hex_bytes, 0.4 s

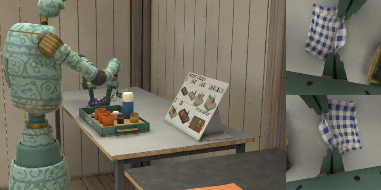R -218 489 2453, -22 97 0, -37 -9 92, 3. L -309 488 2415, 15 98 16, 39 9 -91, 3. Base. Camera 556, 0 19 98, 100 0 0

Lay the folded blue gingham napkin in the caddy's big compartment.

80A8067D6800800800F588067F87D0800800800FBC800800800
